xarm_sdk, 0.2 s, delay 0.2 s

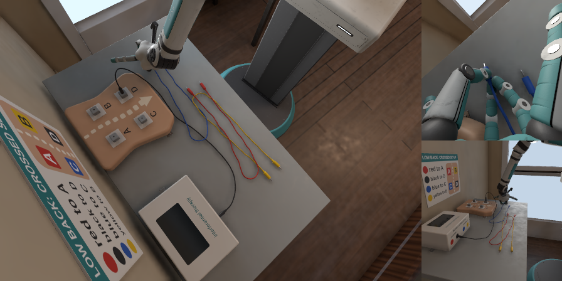R 508 -401 30, -13 -67 -73, 14 72 -68, 5, tips 0 -15 146, 108 -35 133, 5 5 145, -6 8 147, -109 -36 132. Base. Camera 828 105 804, -29 -10 -95, -64 76 11
arm.set_servo_cartesian([507.6, -400.8, 29.7, -136.9, 0.1, 168.7])
arm.set_gripper_position(27)
arm.move_thumb(0.0, -14.6, 145.7)
arm.move_index(108.2, -35.0, 133.0)
arm.move_middle(4.6, 5.0, 145.3)
arm.move_ring(-6.3, 8.1, 146.6)
arm.move_little(-109.4, -35.6, 132.5)
base.move(0.0, 0.0, 0.0)

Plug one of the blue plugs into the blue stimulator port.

arm.set_servo_cartesian([507.4, -400.4, 43.0, -136.8, 0.1, 168.7])
arm.set_gripper_position(0)
arm.move_thumb(0.0, -12.5, 144.6)
arm.move_index(99.4, -32.1, 139.4)
arm.move_middle(3.6, 4.0, 145.3)
arm.move_ring(-4.3, 5.0, 144.6)
arm.move_little(-102.3, -33.1, 137.8)
